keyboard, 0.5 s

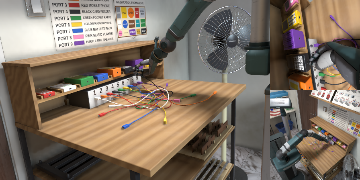R -17 213 1235, -95 18 26, 28 86 43, 0, tips 17 39 124, 23 49 124, 6 56 126. Base. Camera 1117, -2 25 97, 100 8 0

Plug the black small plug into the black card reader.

> a17 r3 w14 thumb 1 10 -5 index -1 -5 -3 middle 0 -5 -2
